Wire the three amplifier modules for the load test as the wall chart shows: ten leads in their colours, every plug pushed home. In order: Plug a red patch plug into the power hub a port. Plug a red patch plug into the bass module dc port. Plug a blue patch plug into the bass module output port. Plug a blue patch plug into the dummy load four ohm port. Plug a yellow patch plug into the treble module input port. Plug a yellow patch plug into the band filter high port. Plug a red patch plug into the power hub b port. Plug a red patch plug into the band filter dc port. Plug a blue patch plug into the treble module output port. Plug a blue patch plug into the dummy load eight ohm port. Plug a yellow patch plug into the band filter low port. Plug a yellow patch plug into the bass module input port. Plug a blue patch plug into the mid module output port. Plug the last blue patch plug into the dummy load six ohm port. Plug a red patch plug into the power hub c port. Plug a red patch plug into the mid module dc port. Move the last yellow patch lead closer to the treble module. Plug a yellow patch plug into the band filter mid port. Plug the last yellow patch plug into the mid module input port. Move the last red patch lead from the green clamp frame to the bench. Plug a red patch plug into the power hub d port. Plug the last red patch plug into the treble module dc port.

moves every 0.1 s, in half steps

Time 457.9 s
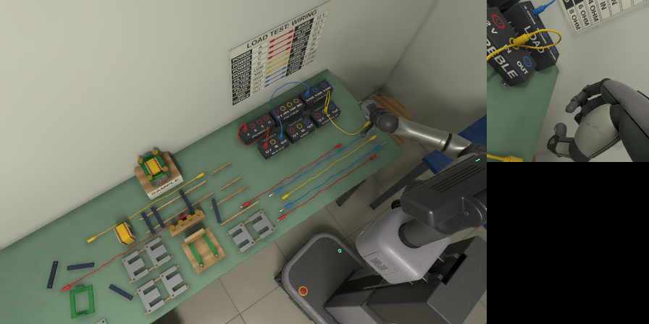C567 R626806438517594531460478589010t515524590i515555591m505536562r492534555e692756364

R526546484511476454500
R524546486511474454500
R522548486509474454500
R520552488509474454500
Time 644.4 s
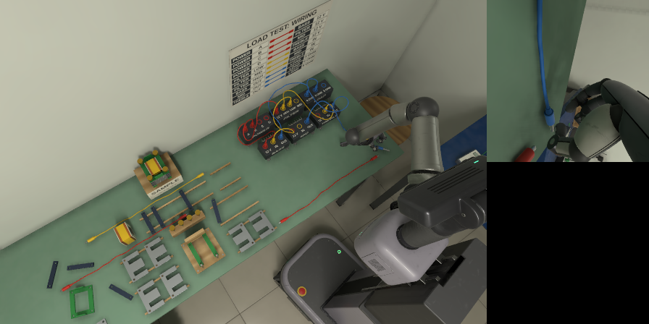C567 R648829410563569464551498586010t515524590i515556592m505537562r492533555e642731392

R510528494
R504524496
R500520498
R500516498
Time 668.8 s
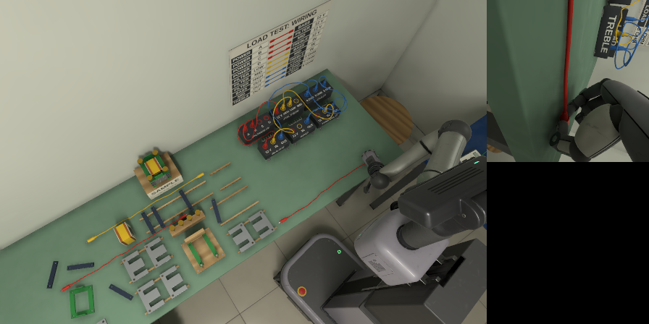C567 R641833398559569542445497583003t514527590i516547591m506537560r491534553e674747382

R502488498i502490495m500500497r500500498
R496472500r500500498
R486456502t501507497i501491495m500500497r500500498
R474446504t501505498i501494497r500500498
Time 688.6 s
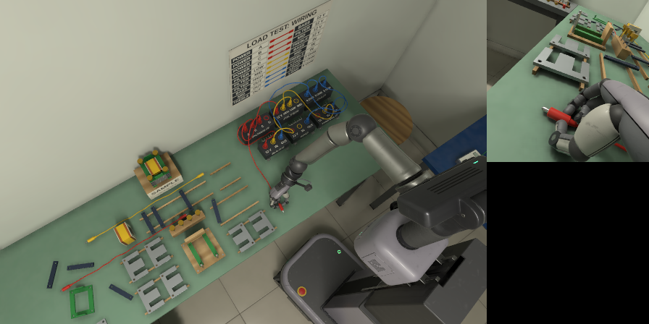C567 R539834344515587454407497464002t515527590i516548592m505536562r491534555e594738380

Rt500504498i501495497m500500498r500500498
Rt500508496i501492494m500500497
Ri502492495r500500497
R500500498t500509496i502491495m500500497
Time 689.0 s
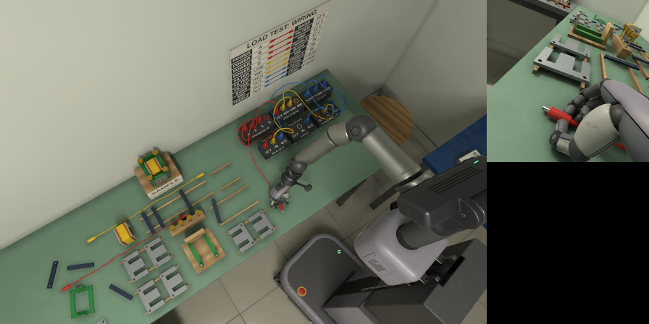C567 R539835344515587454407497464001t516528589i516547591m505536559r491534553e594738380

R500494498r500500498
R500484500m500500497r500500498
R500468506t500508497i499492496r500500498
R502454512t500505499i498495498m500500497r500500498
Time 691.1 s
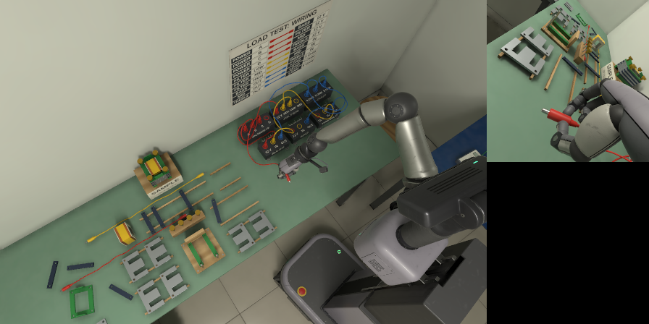C567 R543805367497600494406495465002t514527590i516546591m505538553r491536547e613708380

R517446576550504519500t501508497i502493496
R517454580550504519500t500507497i500494496
R519460582550504521500t501504498i498497498
R519468588550504521500
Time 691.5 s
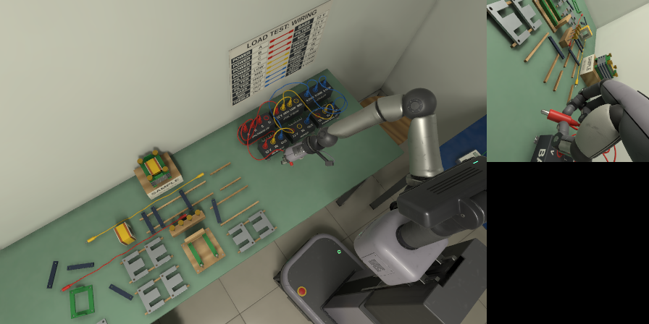C567 R545798381486597521406493465003t513527590i516546591m505538553r491537547e624704381

R519476590550502521500i500496498r500499500
R519484592550502519500
R519490596550504519500
R519494598550504519500
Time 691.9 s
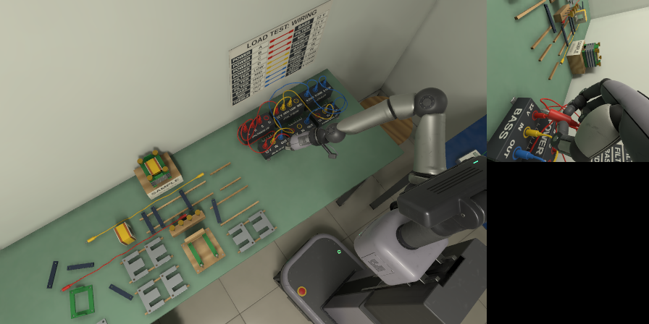C567 R548795396476586545407492465003t514527590i516546591m505538553r491536547e635709385

R519496600550504521500e574578529
R521498600550504521500e572588525
R521502602550504521500t500505498i501495497
R521514602550504521500t500506498i501494497
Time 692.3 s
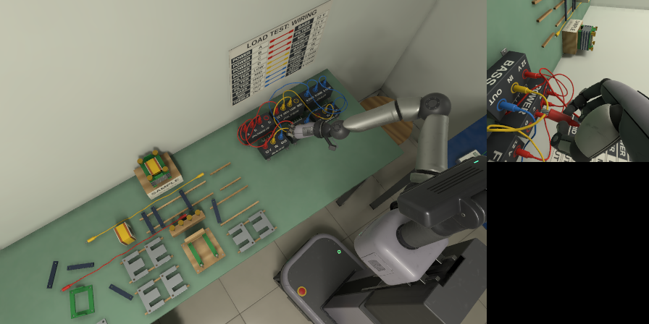C567 R550794413467568566407490464003t513527590i516546591m505538553r491536547e646722390

R521530600548504519500t501507497i502493496
R519558580540504515500t501508497i501492496
R515580556528502510500t501509496
R508586528516502506500i502492495
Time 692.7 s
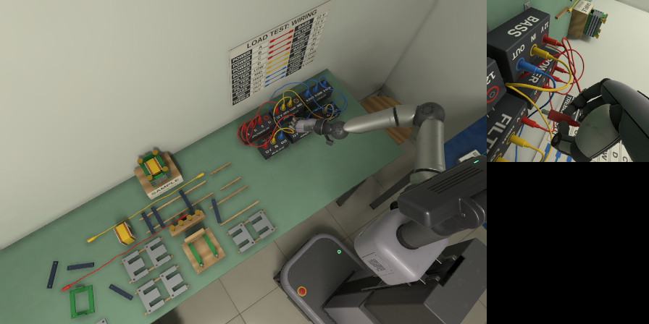C567 R552803426464550579407490464002t513527590i516546591m505538553r491536547e650737392

R504578510t502510496i502491495r500501500
R500562500504500502500t501507497i500494497
R500548498t503505499i497496499
R500530498t503505498
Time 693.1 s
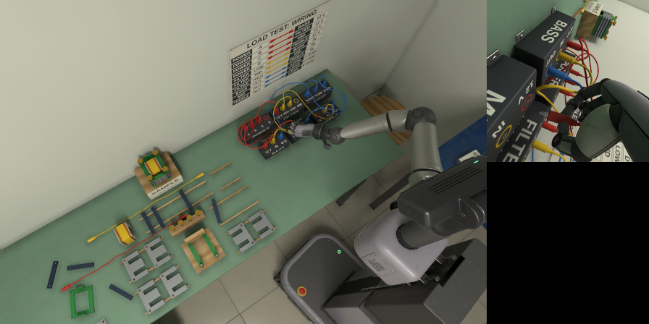C567 R553813427464548580407490464002t513527591i517546592m505538553r491537547e648745392

Ri500495498
Rt502506498r500499500
hold
hold
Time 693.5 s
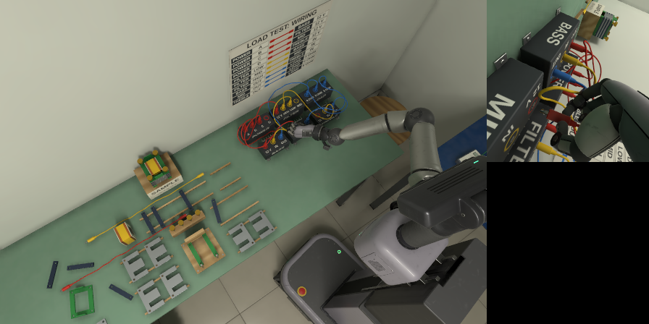C567 R553814427463548580407490464003t514527591i516546592m505538553r491536547e647746392

hold
hold
hold
hold
R498500498500500506500
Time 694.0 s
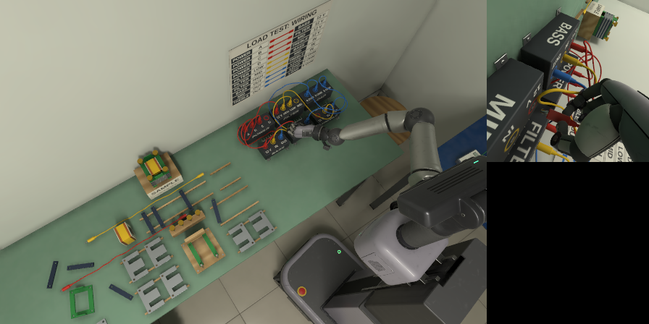C567 R553814427463548580407490464003t514527591i516546592m505538553r491536547e647746392

R498504498498500512500
R498508498e508526496
R498510496
R494510488
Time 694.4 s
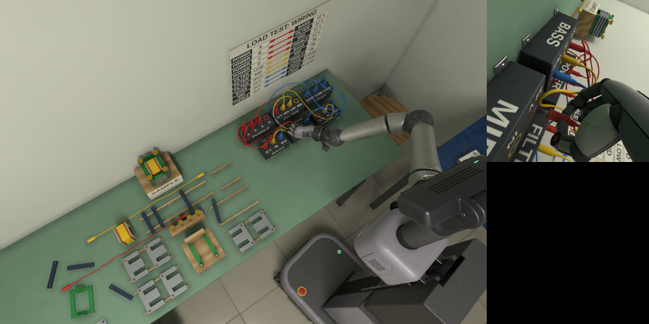C567 R552815427461547579408485464002t514527591i516546592m505538553r491536547e648749392

R490506478
R486502468
R486500466
R490500474
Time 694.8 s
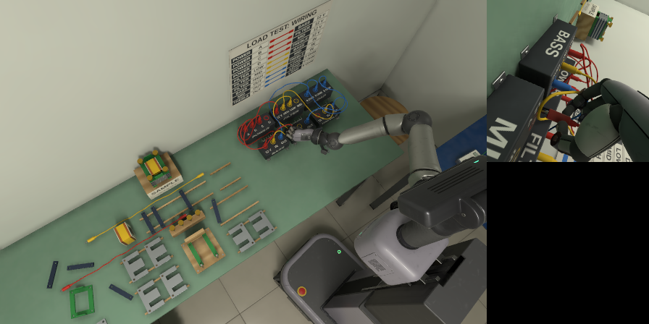C567 R551816423461547579408485464002t514527591i516546592m505538553r491536547e646750392

R494498486
R502496502
R508492516
R512490528
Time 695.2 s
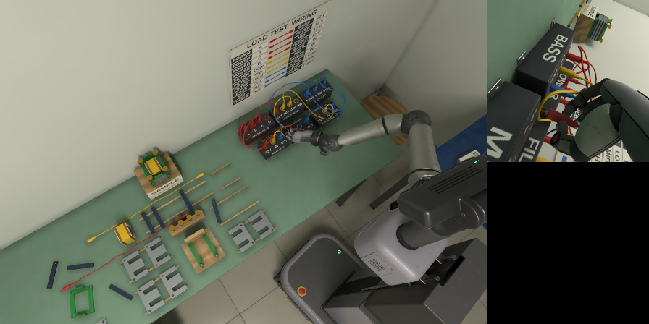C567 R551816422461547579408485464002t514527591i516546592m505538553r491536547e646750392

R514488532
R510490524
hold
hold
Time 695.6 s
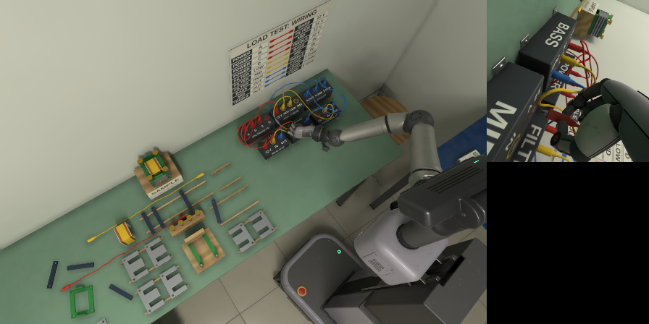C567 R552815426461547579408485464002t514527591i516546592m505538553r491536547e648749392

hold
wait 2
R500502500
R500504500
R500508498
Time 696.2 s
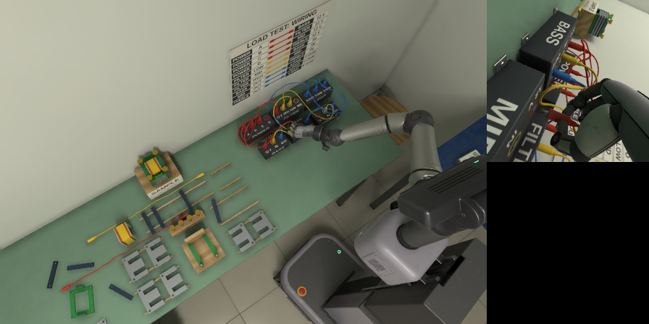C567 R552815427461547579408485464002t514527591i516546592m505538553r491536547e648749392

R500512498
R500514496
R500516498
R500516498
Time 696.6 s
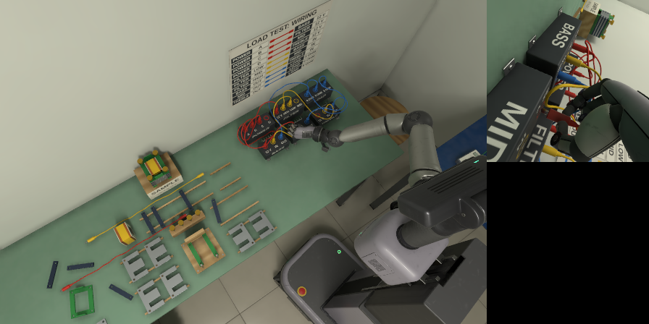C567 R553817427461546579408485464002t514527591i516546592m505538553r491536547e647750392

hold
Rt502507497i501493496
Rt502508497
Rt502509496i501492495
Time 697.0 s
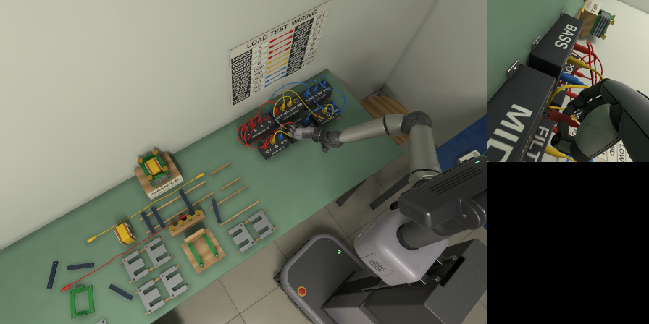C567 R553818427461546580408484464002t513528590i515546592m505538553r491536547e647751392

Rt502510496i502491495
Rt503511495i502490494
R500504498500500500500t503513494i503488493
R500506498498500504500t504518490i503483488
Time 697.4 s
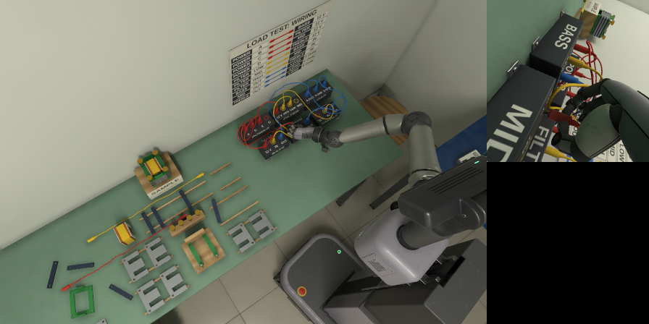C567 R552818427461546580408484464002t513528590i516546592m505538553r491536547e647751392

R500506498496500510500t504519489
R498510498494500514500i504483488
R498514498494500516500
R498516498494500516500
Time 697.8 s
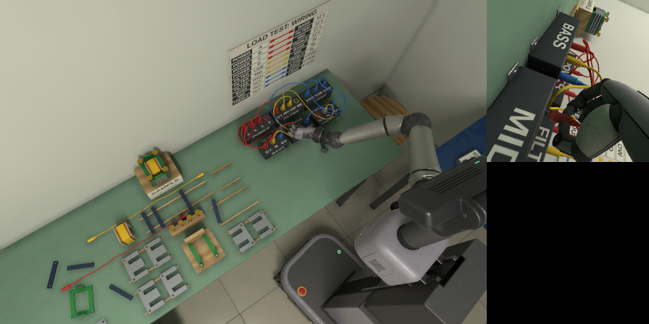C567 R553818427458545579409478464001t512528590i516546592m505538553r491536547e647753392

R502518496492500516500
R504520498492500516500
R504522502492500514500e498526496
R500524504494500510500e496524496
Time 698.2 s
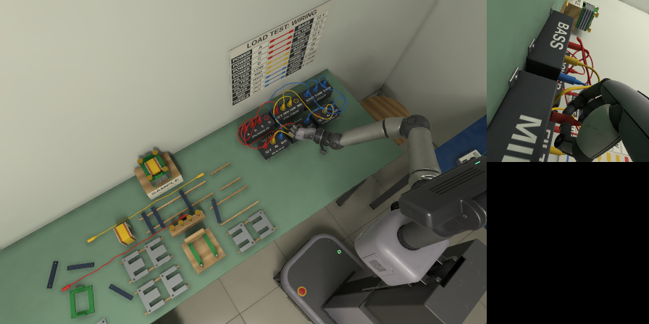C567 R553819427454544577411469465001t510529590i516546592m505538553r491536547e647755391

R496524502
R496524500
R498516498
hold
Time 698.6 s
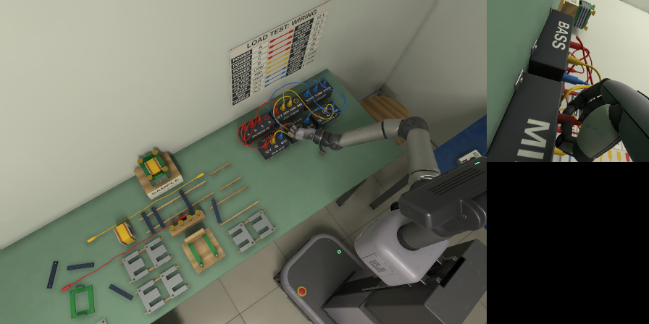C567 R552820427453544577413465466000t509530589i516546591m505538553r491536547e647757391

hold
hold
R500506498504500488500t507516492i503485490m500499501
R500496498508500478500t506508496i501493495m500499504r500499504
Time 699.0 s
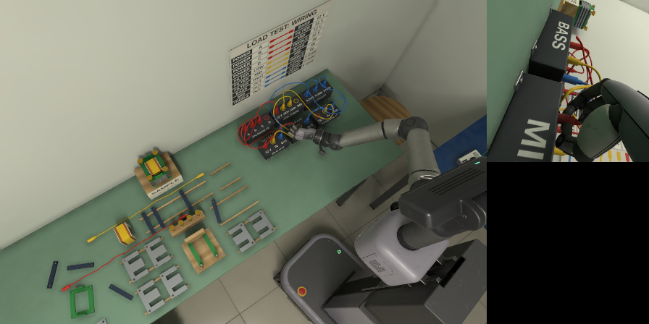C567 R552820427453544577412466466000t509530590i516546591m505538553r491536547e647757391

R500494498510498470500t504499500i499504499m500499507
R500494498510498468500t504496501i499508500m500499507r500497506
R500494498508498476500t504496501i499508501r500499505
R498490496506500486500t504496501i499506501m500500503r500500504
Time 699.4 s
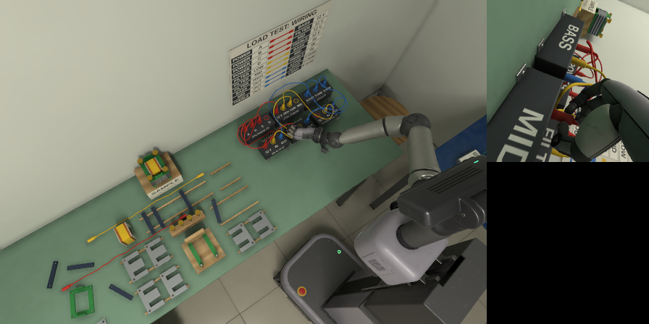C567 R553820427460546579409482464006t513526590i515553591m505536561r492533553e647753392

R506482482t502498500i500501500
R512468472
R514444468t499501500
R512422474i500499500
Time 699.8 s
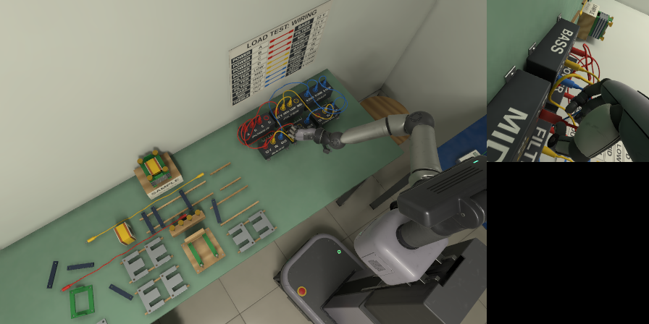C567 R554817425461547579408484464009t515524590i515554591m505536562r492534555e650750391

R506392482
R504374488498502500500t500498500i500502500
R500374492492510502500e538444488
R500390494484518504500e524444490
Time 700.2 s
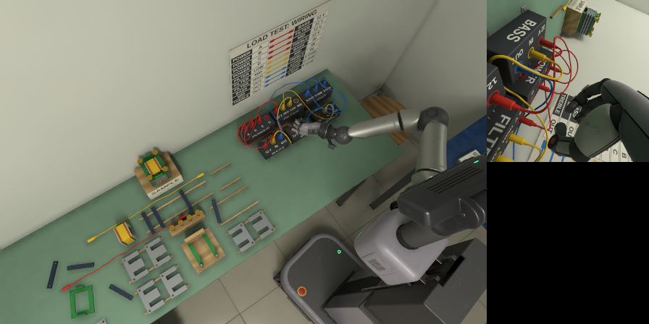C567 R555801422462547580408484465009t515524591i515555591m505536562r492534555e656741390

R500418496474528506500e508454494
R498440498470534506500e496458498
R498458500466538506500
R498468500466538504500
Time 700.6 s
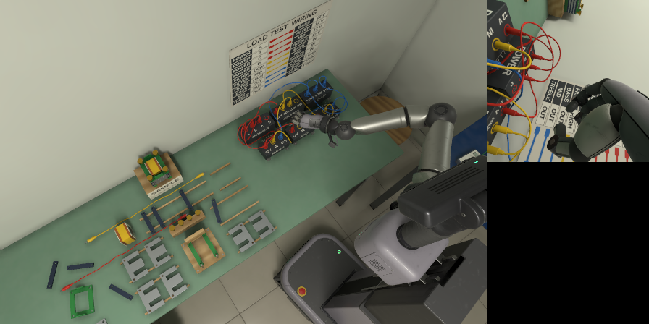C567 R555787422473558577404477484011t515523591i515556591m505536562r492534555e657734389

R498472502464540506500
R498474502464540506500
R500474504464540506500
R500474504466540506500
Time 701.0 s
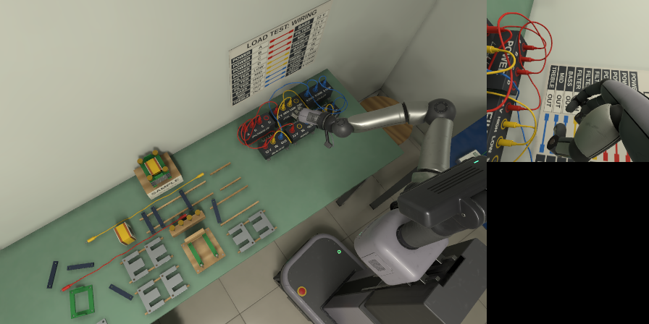C567 R556784422486571569404473509011t515523591i515556591m505536562r492534555e653729390

R502474504466540506500
R502474504466540506500
R502476506464540506500
R502476508464540506500e482484500
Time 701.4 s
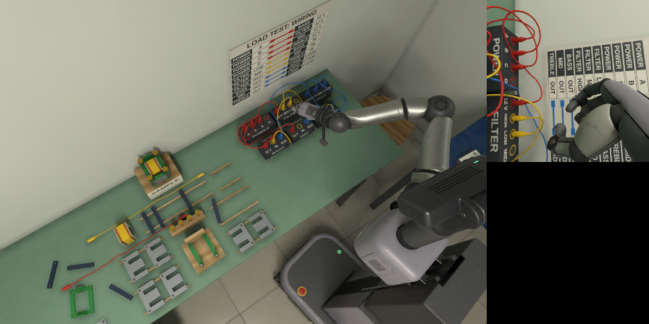C567 R556781423496581558409474531011t515523591i515556591m505536562r492534555e650724389

R504478508464540506500e484486500
R504478508466540506500
R506478508466538506500
R506478510466538506500
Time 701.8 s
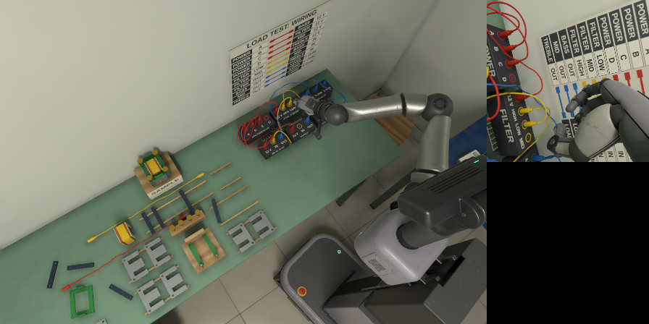C567 R558778424505592539420480557011t515523591i515556591m505536562r492534555e647722389

R506478510464540506500
R508480510464540506500
R508480510466540506500
R506480510468536506500
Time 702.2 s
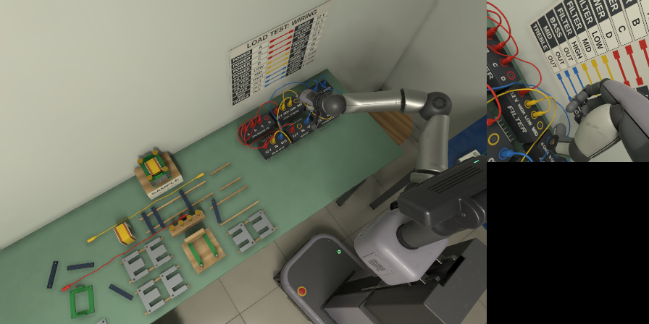C567 R559775426508598519435490575011t515523591i515556591m505536562r492534555e645720389

R504484506476526504500
hold
hold
hold
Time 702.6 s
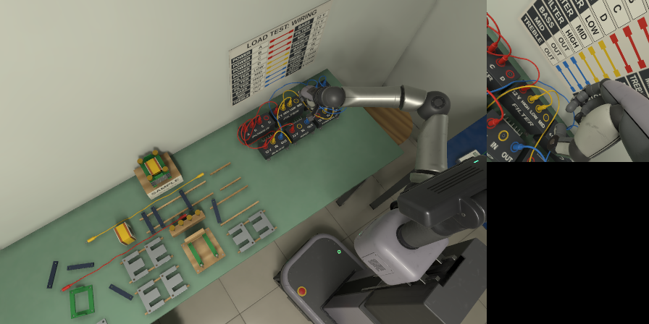C567 R560773426507599508444497583011t515523591i515556591m505536562r492534555e643719389

hold
hold
B501502500
B502508500
B504517500
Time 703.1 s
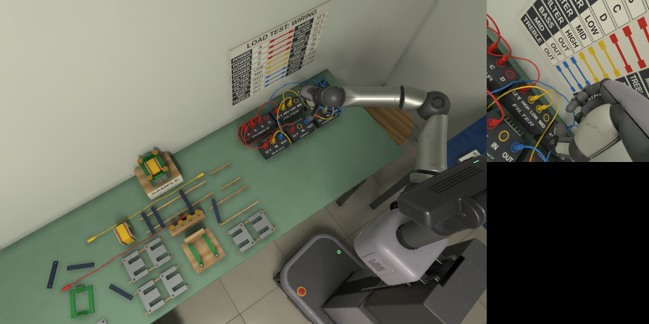C567 R559773426507599507444498583011t515523591i515556591m505536562r492534555e642719388

B507527500
B509537500
B511545500
B513552500
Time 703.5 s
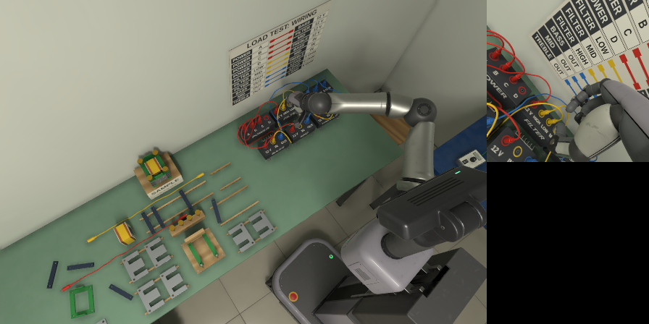C567 R546773418507599508444498583011t515523591i515556591m505536562r492534555e629719381

B514557500
B515562501
B516566501
B517569500
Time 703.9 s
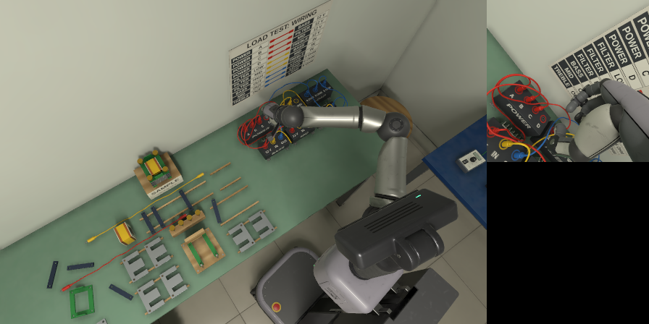C567 R523773405507599508444498583011t515523591i515556591m505536562r492534555e606719368

B517570500
B517569500
B517567500
B516564500
